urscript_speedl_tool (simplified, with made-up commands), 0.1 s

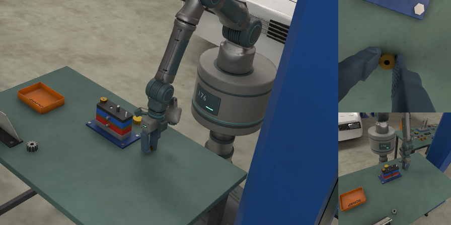R 79 1158 1465, 0 100 0, 63 1 78, 24. Base. Camera 1170, 7 56 83, 99 -12 0

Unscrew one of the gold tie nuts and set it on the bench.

speedl(in_tool([0.000, 0.000, 0.000, 0.00, 0.00, 0.00]), a=5)
rq_move(146)
set_base([0.000, 0.000, 0.00])
